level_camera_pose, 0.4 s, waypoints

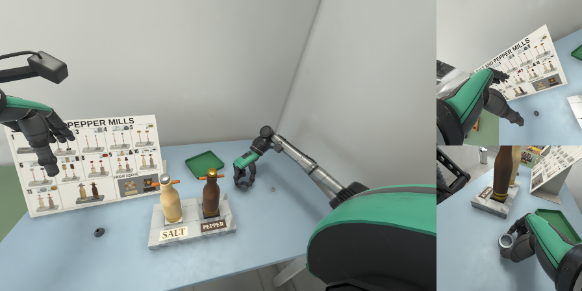R 129 474 379, 8 93 -37, -98 1 -19, 22, tips 15 21 125, 15 70 125, 6 46 63, -10 43 56, -22 42 51. L -322 210 237, 0 100 1, 48 1 -88, 96, tips 15 12 123, 21 -106 124, 4 -106 125, -13 -107 122, -28 -104 102. Base. Head -29 31. Camera 507, 3 60 80, 100 -5 0
R532619345508593463402501481022t500500500i500500500m500500500r500500500l500500500 L420553309500600501548501412096t500500500i500500500m500500500r500500500l500500500 B500500500 E500500

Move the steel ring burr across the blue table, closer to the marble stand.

R532621345508593463402501481007t501514498i502486497
